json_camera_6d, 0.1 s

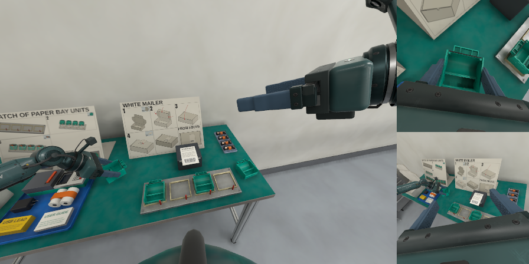R 115 -67 244, -67 -3 74, 69 -39 61, 110. L -367 159 572, 44 39 81, 70 42 -58, 75. Base. Camera 546, 0 -81 -59
{"right": {"position": [0.115, -0.067, 0.244], "rotation": [-0.271, -0.921, -0.280, 0.693, -0.388, 0.608], "gripper": 0.110}, "left": {"position": [-0.367, 0.159, 0.572], "rotation": [0.568, -0.818, 0.090, 0.697, 0.420, -0.581], "gripper": 0.075}, "base": [0.000, 0.000, 0.000]}

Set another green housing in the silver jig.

{"right": {"position": [0.116, -0.067, 0.244], "rotation": [-0.271, -0.921, -0.279, 0.693, -0.388, 0.608], "gripper": 0.110}, "left": {"position": [-0.332, 0.153, 0.561], "rotation": [0.502, -0.853, 0.146, 0.779, 0.372, -0.504], "gripper": 0.060}, "base": [0.000, 0.000, 0.000]}
